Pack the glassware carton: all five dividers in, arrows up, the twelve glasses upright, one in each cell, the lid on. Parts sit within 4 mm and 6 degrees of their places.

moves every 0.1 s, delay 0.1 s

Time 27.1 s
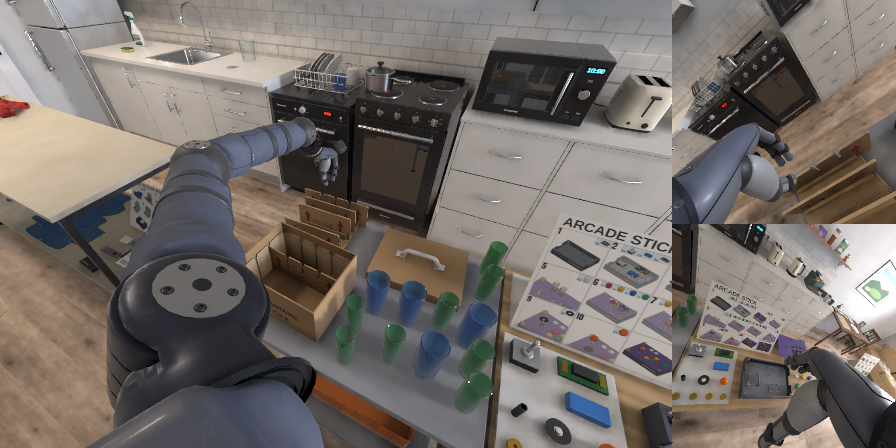C543 R613551242500600500581500559096t515488623i521606624m504606625r487607622l472604602e613538156 L494627442500600499455499411018t515469625i524437626m506437626r490460566l479461559e444564353 E554542

L498507500
L500502500
hold
hold
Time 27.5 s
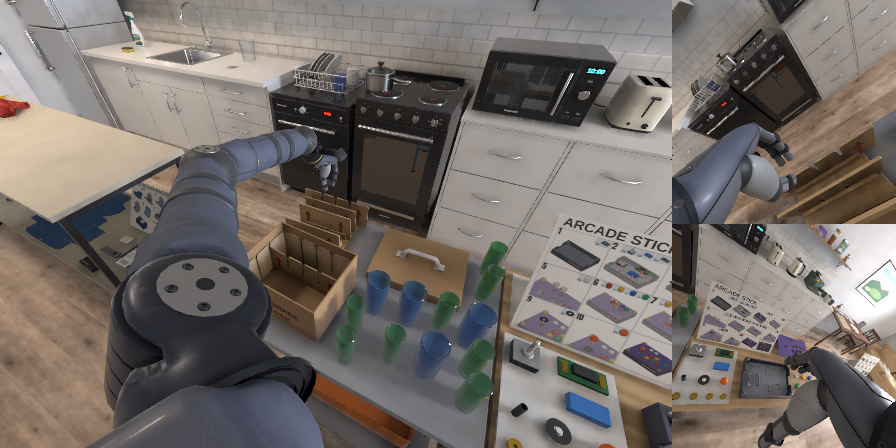C543 R613551242500600500581500559096t515488623i521606624m504606625r487607622l472604602e613538157 L493632443500600500455500411018t515469625i524437626m506437626r490460566l479461559e446566353 E554542

hold
L499511500t500501500i500499500m500499500
L499523500
L500530501e512509502
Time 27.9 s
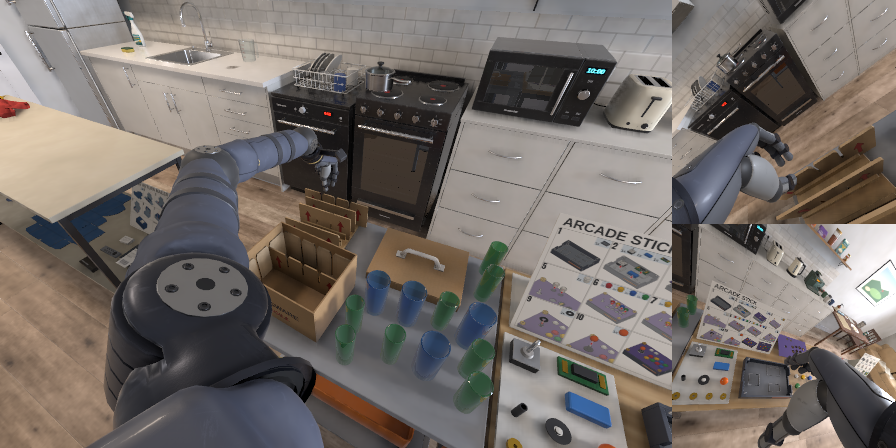C543 R613551242500600500581500559096t515488623i521606624m504606625r487607622l472604602e613538157 L493634443500600500455500411018t515470625i524436626m506437626r490460566l479461559e446567353 E554542

L500528501
L501519500
L500510499
hold
